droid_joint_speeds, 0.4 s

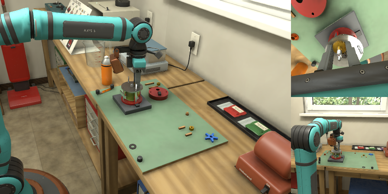R joints 23 -2 99 0 83 -167, 588 -224 113, 0 0 -100, -59 -81 0, 28. Camera -95 -883 621, 64 57 -52, 69 -72 6

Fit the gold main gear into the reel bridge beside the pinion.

[0.00, 0.00, -0.01, 0.00, 0.01, 0.00, 0.65]
